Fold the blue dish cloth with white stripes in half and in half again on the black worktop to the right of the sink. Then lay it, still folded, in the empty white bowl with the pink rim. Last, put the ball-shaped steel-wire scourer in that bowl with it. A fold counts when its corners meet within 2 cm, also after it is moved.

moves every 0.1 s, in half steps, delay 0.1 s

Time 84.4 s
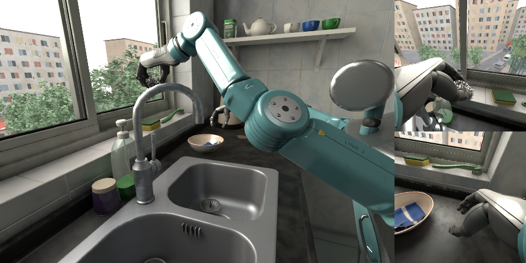C516 R526563507473584453414500550045t515517624i521577626m504577625e628545503 L469504416475576560597516520017t515475625i521443625m504442626e535519344

R497496500 L572568585
L572576576499502501500
L559594576499502501500
L559598576e496552531
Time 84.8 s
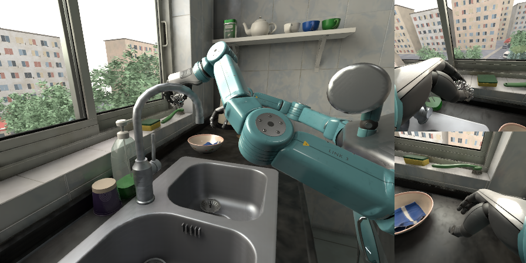C516 R526562507473584453414500550045t515517624i521577626m504577625e628545503 L483521433475577558597518517017t515475625i521443625m504442626e532531350

L565590574501502501500e502532526
L565590574e509510522
L560594575499502501500e518496532
L562590574e527488535
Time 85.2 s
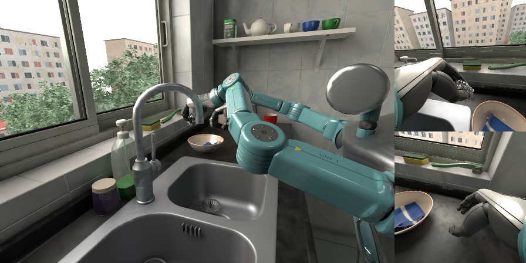C516 R526562507473584453414500550045t515517624i521577626m504577625e628545503 L497541449475577559597519516017t515475625i521443625m504442626e534534356

L552582563e528496540
L537574553500502500500e522514536
R500500500 L526562541
L517554533
